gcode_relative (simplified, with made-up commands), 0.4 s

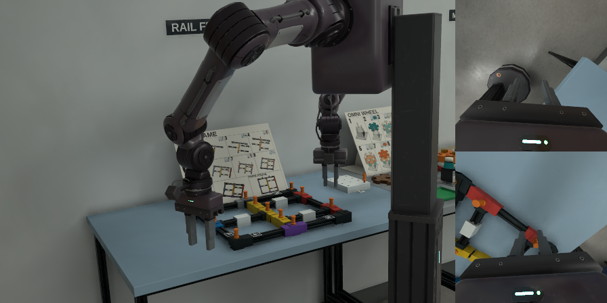R 225 -334 101, 0 0 -100, -99 -17 0, 25. L 300 394 152, 0 0 -100, 98 -17 0, 44. Base. Camera -315 1323 602, 48 -85 -21, -87 -48 -6

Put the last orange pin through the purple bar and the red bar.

T1 G91 G1 X-13.9 Y-91.4 Z0.5
